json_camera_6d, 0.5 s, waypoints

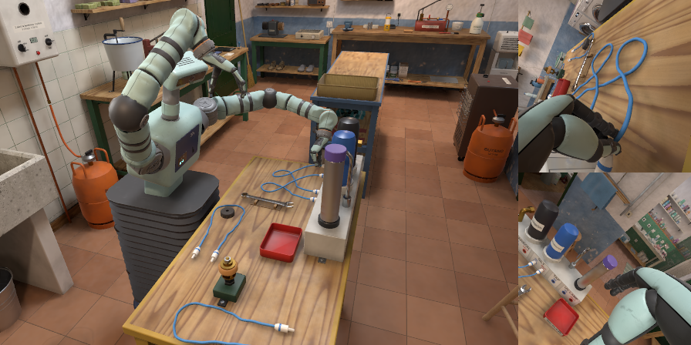R -93 -232 1029, 2 86 50, 95 14 -27, 81, tips 13 -10 103, 18 89 104, 3 90 105. L 259 -36 1554, 20 92 35, 66 -39 64, 0, tips 13 -31 105, 21 -45 106, 5 -43 106. Base. Camera 1662, -2 -86 -50
{"right": {"position": [-0.093, -0.232, 1.029], "rotation": [0.303, -0.486, 0.820, 0.953, 0.139, -0.270], "gripper": 0.081, "thumb": [0.013, -0.010, 0.103], "index": [0.018, 0.089, 0.104], "middle": [0.003, 0.090, 0.105]}, "left": {"position": [0.259, -0.036, 1.554], "rotation": [-0.721, -0.108, 0.684, 0.665, -0.386, 0.639], "gripper": 0.000, "thumb": [0.013, -0.031, 0.105], "index": [0.021, -0.045, 0.106], "middle": [0.005, -0.043, 0.106]}, "base": [0.000, 0.000, 0.000]}

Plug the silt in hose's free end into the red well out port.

{"right": {"position": [-0.094, -0.233, 1.029], "rotation": [0.303, -0.487, 0.819, 0.953, 0.138, -0.271], "gripper": 0.081, "thumb": [0.013, -0.010, 0.103], "index": [0.018, 0.089, 0.104], "middle": [0.003, 0.090, 0.105]}, "left": {"position": [0.273, -0.034, 1.548], "rotation": [-0.720, -0.107, 0.686, 0.666, -0.387, 0.638], "gripper": 0.000, "thumb": [0.019, -0.074, 0.078], "index": [0.013, -0.021, 0.094], "middle": [0.003, -0.023, 0.092]}, "base": [0.000, 0.000, 0.000]}
